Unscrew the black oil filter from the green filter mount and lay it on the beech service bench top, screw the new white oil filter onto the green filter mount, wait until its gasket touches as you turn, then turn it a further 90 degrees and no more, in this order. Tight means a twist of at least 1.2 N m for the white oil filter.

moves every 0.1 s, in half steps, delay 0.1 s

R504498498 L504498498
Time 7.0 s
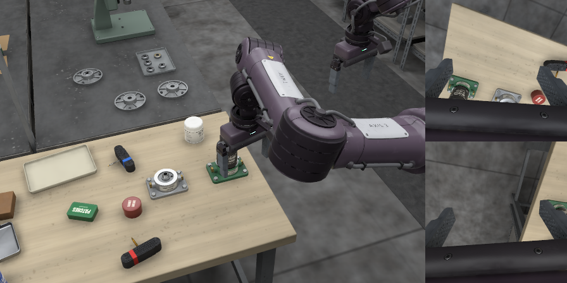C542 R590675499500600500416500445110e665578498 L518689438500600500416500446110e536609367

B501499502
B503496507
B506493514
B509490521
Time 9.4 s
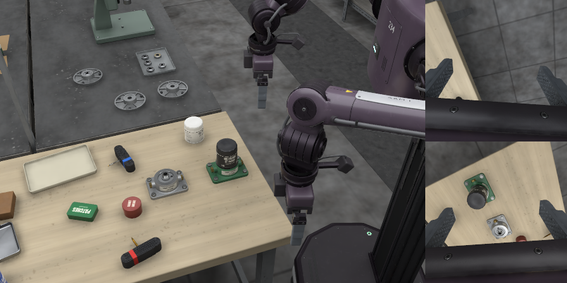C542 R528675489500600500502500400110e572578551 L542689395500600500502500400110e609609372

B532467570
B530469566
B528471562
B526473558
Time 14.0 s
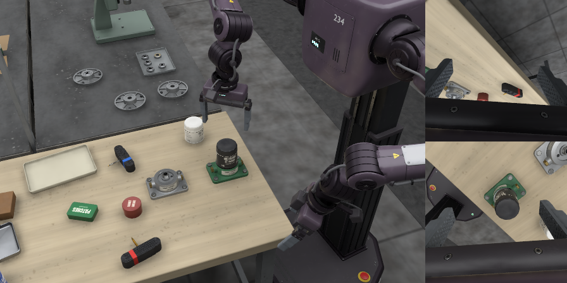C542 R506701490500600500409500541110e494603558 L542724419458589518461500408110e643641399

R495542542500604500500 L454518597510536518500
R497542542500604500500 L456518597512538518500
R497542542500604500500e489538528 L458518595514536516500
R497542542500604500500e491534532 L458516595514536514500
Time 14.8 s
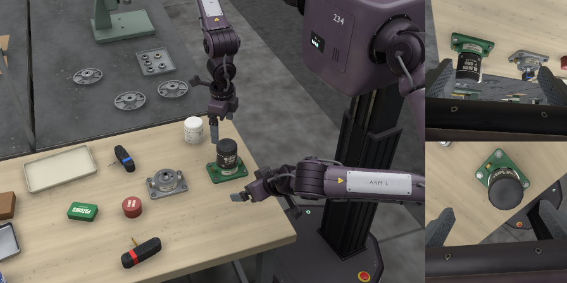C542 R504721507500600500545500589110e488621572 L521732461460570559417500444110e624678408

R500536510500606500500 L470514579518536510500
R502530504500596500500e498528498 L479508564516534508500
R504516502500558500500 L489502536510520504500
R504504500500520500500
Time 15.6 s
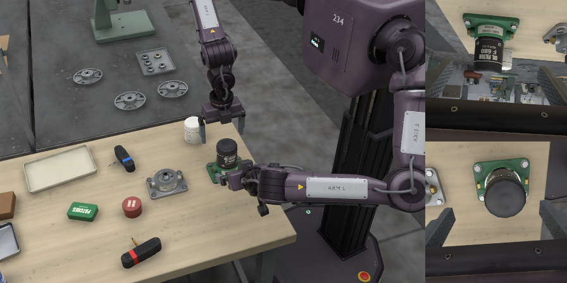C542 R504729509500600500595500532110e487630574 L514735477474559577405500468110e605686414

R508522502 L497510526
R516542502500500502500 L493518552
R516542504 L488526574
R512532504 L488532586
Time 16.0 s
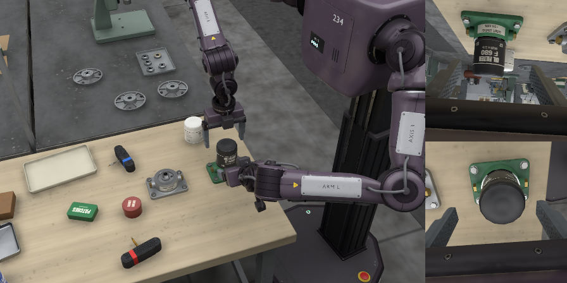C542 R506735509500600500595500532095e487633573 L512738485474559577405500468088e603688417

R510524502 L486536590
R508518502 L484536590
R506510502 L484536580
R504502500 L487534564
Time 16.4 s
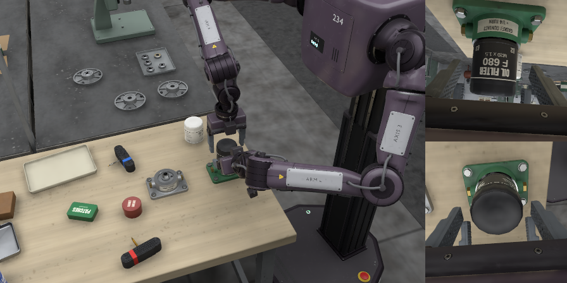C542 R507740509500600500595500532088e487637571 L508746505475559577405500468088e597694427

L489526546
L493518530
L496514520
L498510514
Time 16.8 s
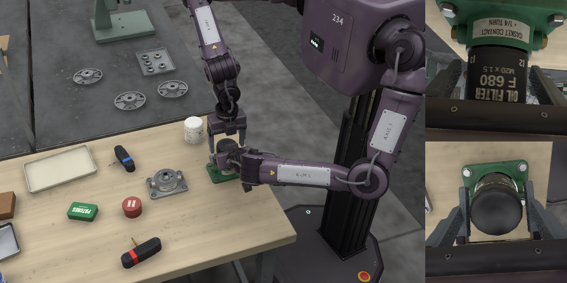C542 R507740509500600500595500532088e487637571 L506752514474559577405500468088e592697434

L498504510
hold
R502498500500498500460 L502500502500500500460
R500500502500498500460 L502500502500500500460
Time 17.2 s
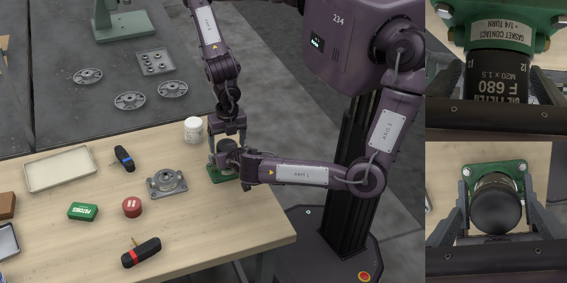C542 R507740509500600500595500532088e487637571 L505753516474559577405500468088e591698436

R500500502500500500460 L502500502500500500460
hold
R502498500500500500460
R502498500500500500490 L502500502498502500460
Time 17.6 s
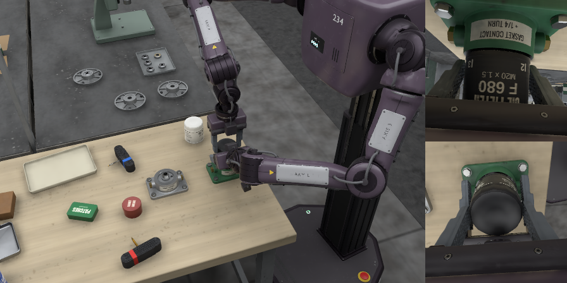C542 R507740509500600500595500532068e487637571 L505753516474558577405500468071e591698435

R502498500500500500490 L502502502498502500460
R502498500500500500490 L502500502500502500490
L502502504500502500490
L500506510500500500490
L498512516
hold
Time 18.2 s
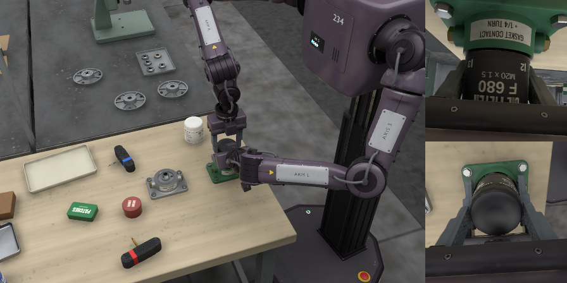C542 R507740509500600500595500532067e487637571 L505753516474559577405500468068e591698436

L498512516
hold
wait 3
R502498500498486500500 L494512516500486500500
R502498500498470500500 L488514514500472500500
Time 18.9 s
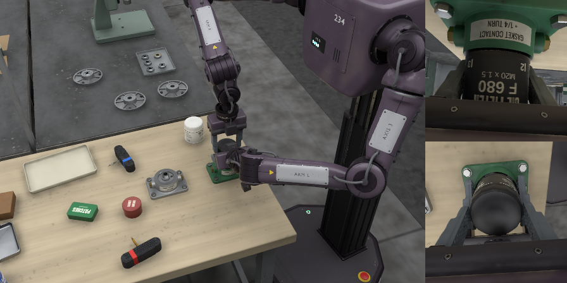C542 R507740509500600501595500532067e487637571 L505753516474559577405500468068e591698436

R500498500498460500500e500486490 L484514512500460500500
R500498500500458500500 L484514510500456500500
R500498502500458500500 L482514508500456498500
R500498502498458498500 L482514508500456498500
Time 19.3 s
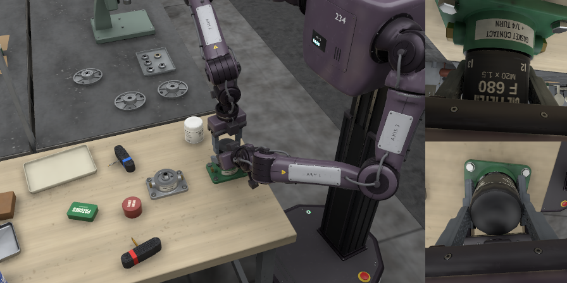C542 R507740509499600501585500552067e487635570 L504753515459558570414500449068e600700437

R500498502498458498500 L482514506500456498500
R500498502500460500500 L482514504500456498500
R500498502500462500500 L482514504500456498500
R498498502500462498500 L480514502500456498500
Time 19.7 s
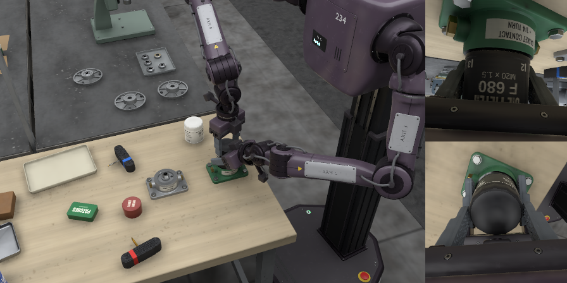C542 R507740509499600500567500574067e487634570 L502753514441558556431500428068e610703442

R498498502500462498500 L480514500500456498500
R498498502500464498500 L480514500500458498500
R498498500500464498500e500484490 L482514498500458498500
R498498500500464500500 L482514496500458498500
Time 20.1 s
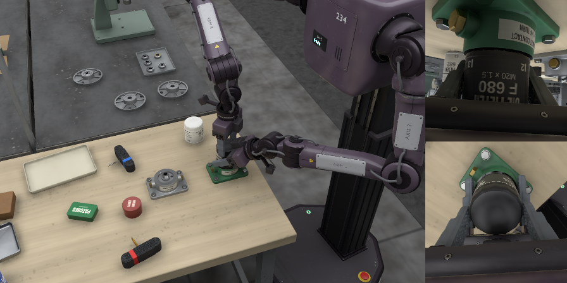C542 R508740509499600500544500590067e487633569 L501753513428558538453500412068e617705449

R498498500500464500500 L482514496500458498500
R498498500500468500500 L482514494500462498500
R498498500500480500500 L484514498500474498500
hold
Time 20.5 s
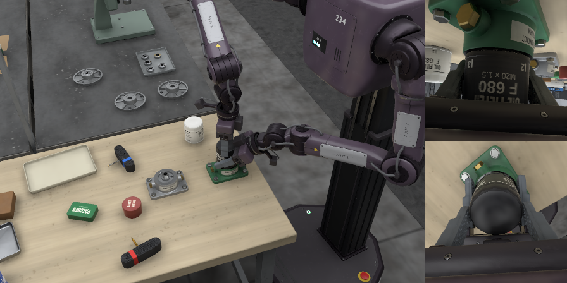C542 R508740509499600500519500598067e487630568 L501753511421558518478500402068e620708457

hold
L492508502
L498504500500496498520
L500502500
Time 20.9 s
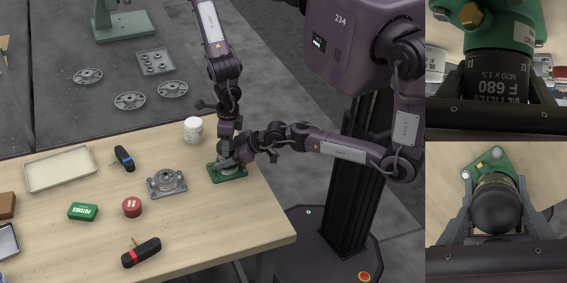C542 R508740509499600500515500599067e487630568 L501753511420558515482500402068e621708459

hold
hold
hold
hold
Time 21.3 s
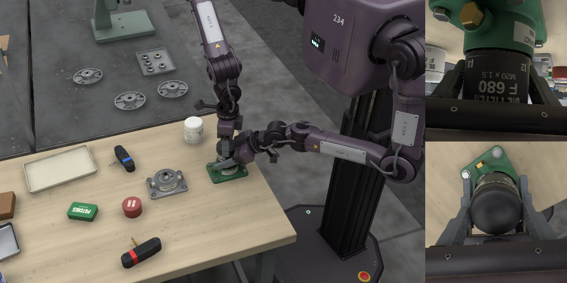C542 R508740509500600500515500599067e487630568 L501753511420558515482500402080e621708459

hold
hold
L520488498
L544472493
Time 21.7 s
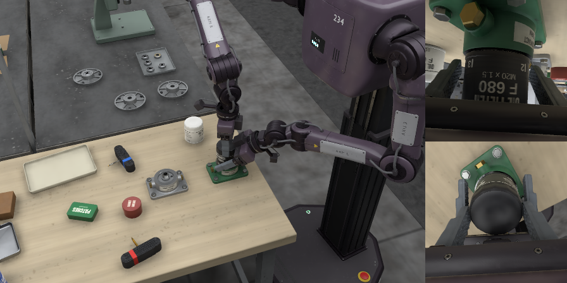C542 R508740509500600500515500599067e487630567 L501753511420559514483500401088e621708459

L562460479
R496498500500494500500 L573458470
R496498500500460500500 L577460464500512500500e558462427
R496498500502422502500 L575464460500524500500
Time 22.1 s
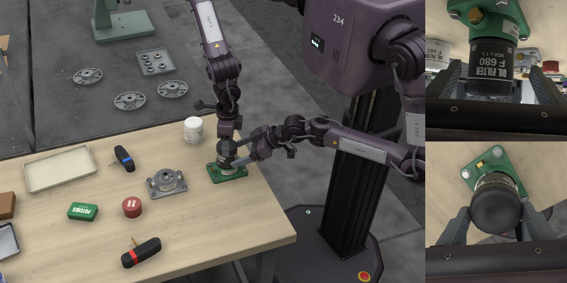C542 R508740510500600500510500599067e487630568 L516744506421559515482500402088e632705453

R496498498502404502500e500498494 L573466454500528500500
R496496498500402502500 L569468454500528502500
R496496498500402502500e500494496 L561470461500528502500
R498496498500404502500e500496494 L551478471500528500500
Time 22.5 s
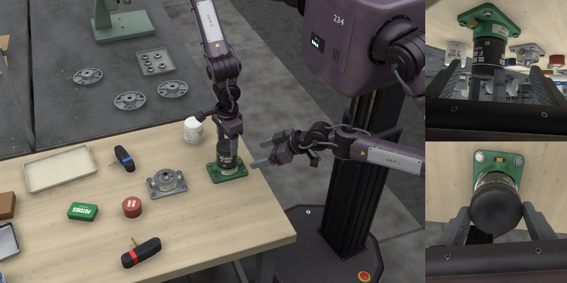C542 R508740510501600500442500581067e487628567 L531737497425559531462499408088e644692431

R498496496500404502500e500494492 L530488485500518500500
R498496496500404502500e500504496
R498494496500404502500
R500494496498404502500e500502502
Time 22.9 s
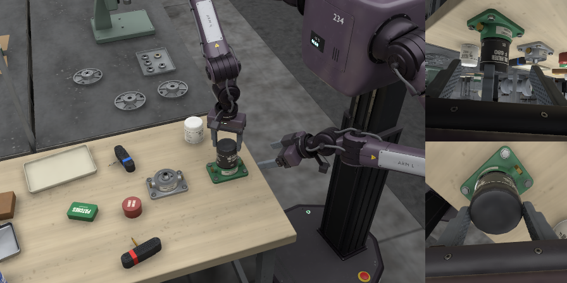C542 R507740510501600501402500521067e487628567 L536735494429559538452500412088e646682420

R500494496498404502500
R500494496498404502500e500492498
R502494496498402502500e500502502
R502492496498404502500
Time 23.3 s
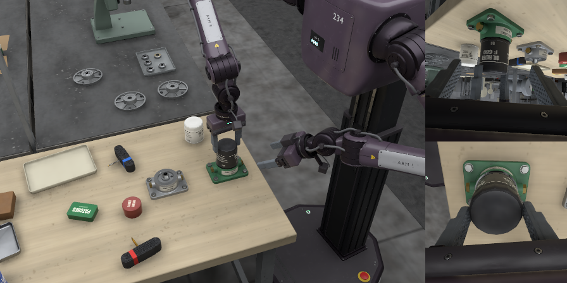C542 R507740510500600501414500449067e487627566 L536735494429559538452500412088e646681420

R504492496498404500500e500504506
R504492496498404500500e500502506
R504492498498404500500
R504492498500410500500
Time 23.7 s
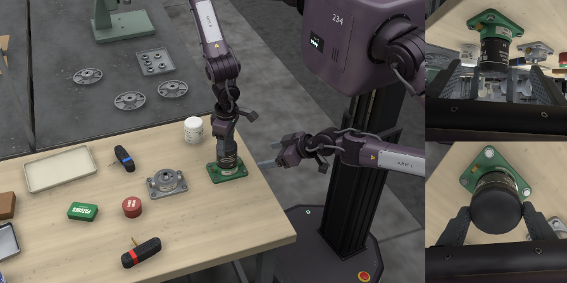C542 R507740510500600501472500404067e487628566 L536735494429559538452500412088e646682420

R504492498500444500500
hold
R506492500
hold
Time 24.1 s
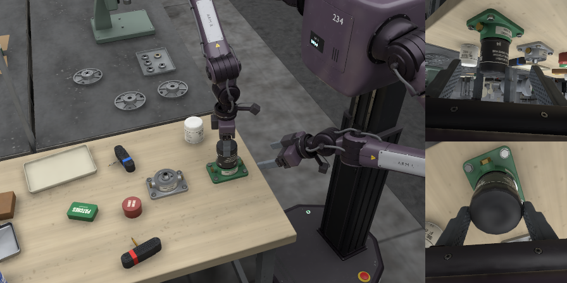C542 R507740510499600500506500400067e487625565 L536735494429559538452500412088e646682420

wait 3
L506498502
hold
L504498500
hold
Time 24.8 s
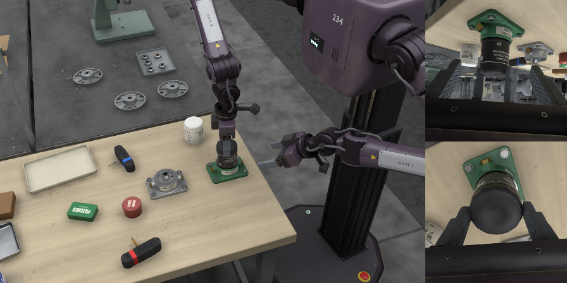C542 R507740510499600500506500400067e487625565 L537735494429559538452500412088e646682420

hold
R506494500
R506496500500500500516
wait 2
R504498502
R500500502500508500500
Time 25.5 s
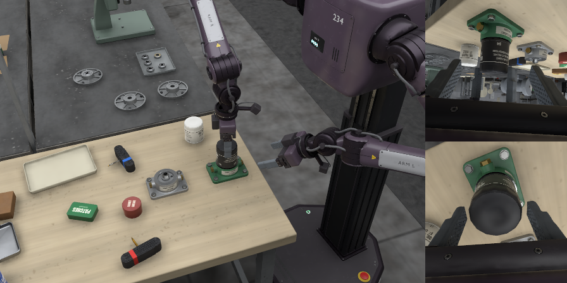C542 R507740509499600500506500400083e487625564 L537734494429559538452500412088e646681420

R498504502498546500500
R500506502498588500500
R500504502500604500500
R502504502500606500500
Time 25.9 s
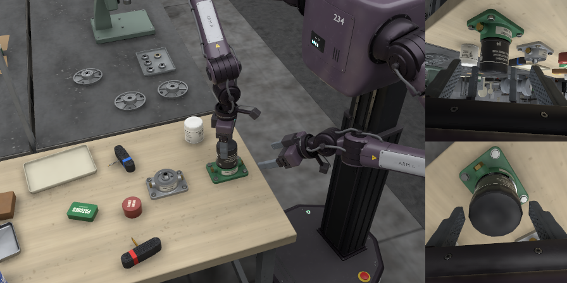C542 R507740509500600500471500404083e487628567 L537734494429559538452500412088e646681420

R502506502500606500500
R502506502500606500500e498520510
R502504502500606502500
R500504500500606502500
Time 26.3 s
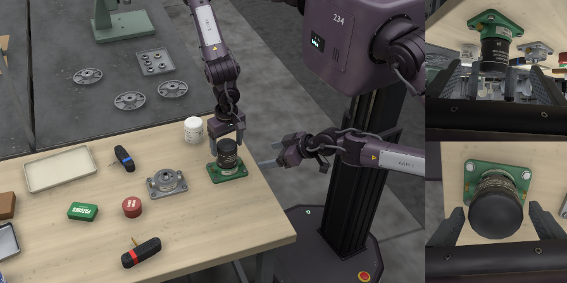C542 R507742510500600500410500456083e487634569 L537734494429559538452500412088e646682420

R502504500498606500500
R502504502498606500500
R502506502500606500500
R502506502500606500500e504524504
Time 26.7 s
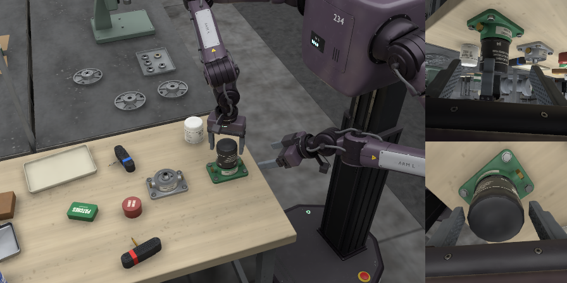C542 R507743510500600500406500535083e487640572 L537734494429559538452500412088e646682420

R502504500500606502500
R502504500500606500500
R500506500498606500500
R500506502500606500500e504518506
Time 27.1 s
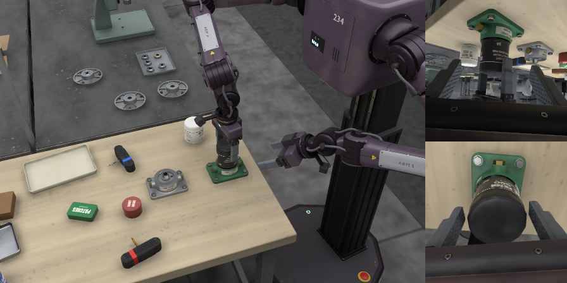C542 R507744509500600500462500593083e488646574 L537734494429559538452500412088e646681420

R502504502500606500500
R502504502500606502500
R502506502500606502500
R502506500500606500500e500506498
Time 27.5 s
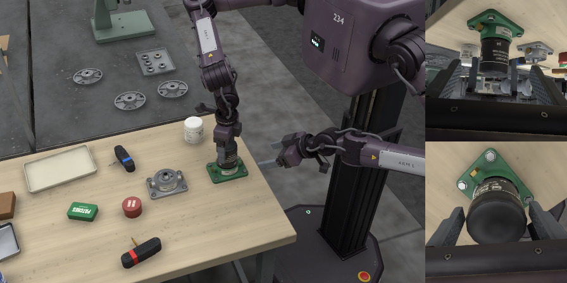C542 R507746510500600500542500591083e489651576 L537734494429559538452500412088e646681420

R502504502500606500500e496492496
R500504500500606500500
R502504500498606500500
R502506502498606500500e502504500
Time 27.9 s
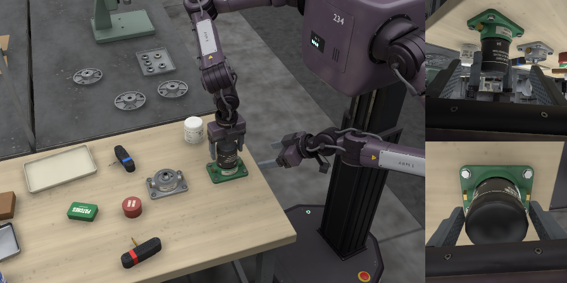C542 R507747509500600500595500531083e490652576 L537734494429559538452500412088e646682420

R502504502500606500500
R502504500500606500500e502510500
R502506500500606500500
R500504502500600500460
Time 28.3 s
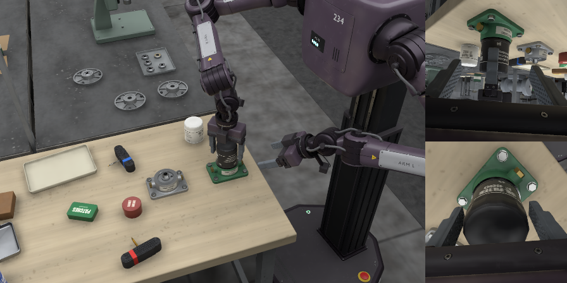C542 R507748509500600500587500452083e490654576 L537734494429559538452500412088e646682420

R502502502500560500460
R502500502500520500460
hold
hold
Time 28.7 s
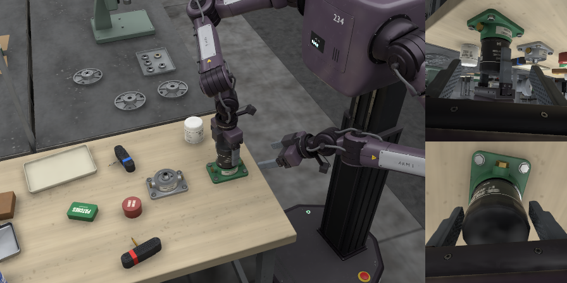C542 R507749510500600500555500417083e491657577 L537734494429559538452500412088e646682420

R502500502500500500460
R502500500500500500490
R502500500500500500490
R502500500500500500490
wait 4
R502498502500454500500
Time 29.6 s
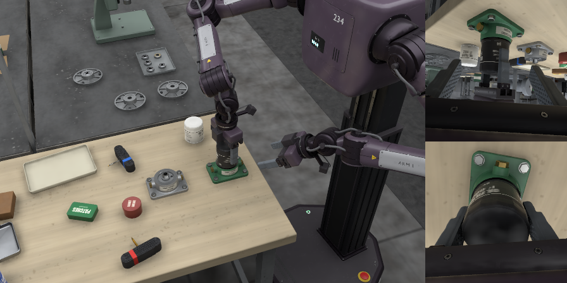C542 R507749510500600500555500416067e491657577 L537734494429559538452500412088e646682420

R502498502500408500500e492478494
R502498502500394500500
R502498502500394500500
R500496502500394500500
